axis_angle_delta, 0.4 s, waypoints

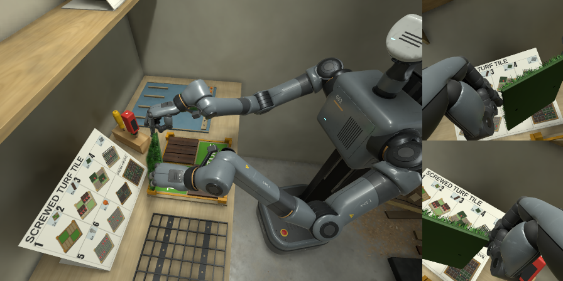R 811 -83 1144, 43 22 -88, 90 -8 42, 0, tips 23 44 81, 24 49 124, 6 44 75, -13 40 67. L 787 96 1139, 36 -41 -83, -90 7 -43, 0, tips 23 -44 80, 24 -49 124, 6 -44 75, -13 -40 67. Base. Camera 687 458 1726, -10 -63 -77, -99 16 0

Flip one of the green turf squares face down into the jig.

right position: -0.1 0.3 0.0; rotation: 0.34 -0.11 0.93 0.4; thumb: 0.0 0.1 0.0; index: 0.0 0.3 0.0; middle: 0.0 0.0 0.0; ring: 0.0 -0.1 0.0
left position: 0.0 -0.4 0.1; rotation: -0.63 -0.10 -0.77 0.4; thumb: 0.0 0.0 0.0; index: 0.1 -0.6 0.1; middle: 0.0 0.0 0.0; ring: 0.0 0.1 0.0
base: 1.5 0.0 -2.7
